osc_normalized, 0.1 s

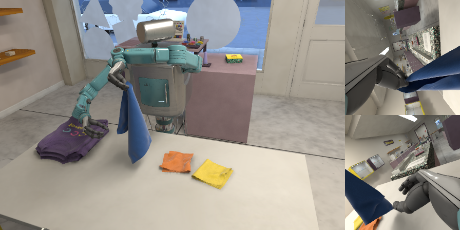R 599 -80 975, -7 96 -25, 100 8 0, 32, tips 15 23 124, 21 71 125, 4 71 125. L 589 75 1216, 36 81 -46, -93 31 -19, 0, tips 13 -43 124, 22 -49 125, 4 -48 126. Base. Camera 1458 607 1618, -82 -31 -48, -33 94 -4

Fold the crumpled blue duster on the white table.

[0.000, 0.000, 0.000, 0.000, 0.000, 0.000, 0.32, 0.000, 0.000, 0.000, 0.000, 0.000, 0.000, 0.000, 0.000, 0.000, 0.000, 0.000, 0.000, 0.000, 0.000, 0.000, 1.00, 0.000, 0.000, 0.000, 0.000, 0.000, 0.000, 0.000, 0.000, 0.000, 0.000, 0.000, 0.000]
